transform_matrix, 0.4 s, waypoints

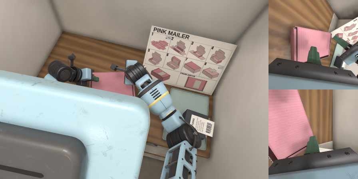R 608 -144 121, 53 20 -82, 84 0 54, 0. L 545 2 131, 31 -53 -79, -7 -84 54, 0. Base. Camera 117 -156 915, 44 -4 -90, 5 -100 6
right matrix: -0.104 0.839 0.533 0.608 0.980 -0.004 0.198 -0.144 0.168 0.543 -0.822 0.121; gripper: 0.000
left matrix: 0.947 -0.070 0.314 0.545 0.114 -0.840 -0.531 0.002 0.301 0.538 -0.787 0.131; gripper: 0.000
base: 0.000 0.000 0.000

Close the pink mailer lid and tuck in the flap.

right matrix: -0.102 0.874 0.476 0.661 0.973 -0.013 0.232 -0.148 0.209 0.486 -0.849 0.072; gripper: 0.001
left matrix: 0.947 -0.070 0.314 0.545 0.114 -0.839 -0.531 0.002 0.301 0.539 -0.787 0.131
